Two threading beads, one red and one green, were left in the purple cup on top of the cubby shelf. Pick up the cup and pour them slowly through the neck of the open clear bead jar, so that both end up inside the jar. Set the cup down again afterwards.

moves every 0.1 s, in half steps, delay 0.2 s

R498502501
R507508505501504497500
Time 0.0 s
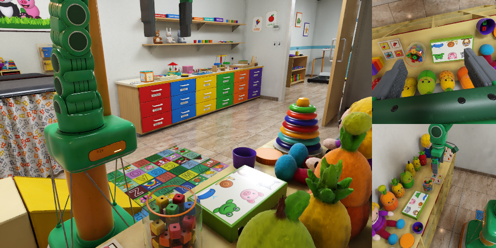C519 R492498389500600500571500571094e442416435

R520524515503510496500
R539546526506520495500
R557568535511528490500
R567582539515534489500
R571588542516538488500
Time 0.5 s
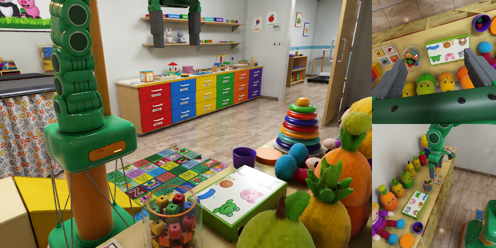C519 R499505393503600503578495563094e445418435

R573590543519540489500
R572590543522542490500
R571590542523544489500
R567592543524546491500
R566594541527548492500
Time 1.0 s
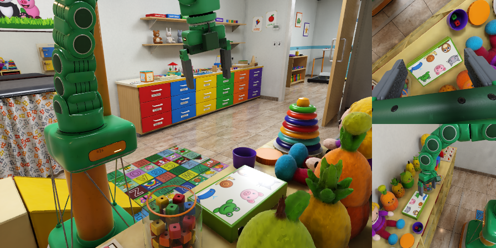C519 R518528403516597517594480529094e457429430

R565594540531550492500
R561594540535552494500
R557594537538552495500
R552590535541552498500
R543582530542552500500
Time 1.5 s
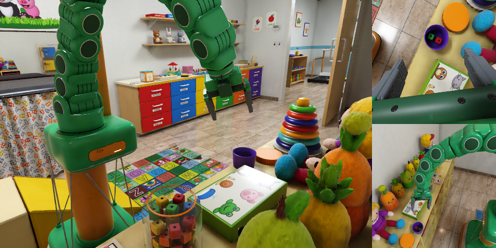C519 R536553414531589533594475478094e468445419

R534576524543548502500
R524564522541542503500
R514550515532532502500
R506534508523522502500
R503516505514512502500
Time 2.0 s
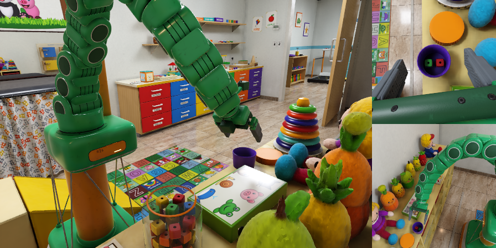C519 R546573420547574548576494435094e473467402

hold
hold
hold
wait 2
R499502503
hold
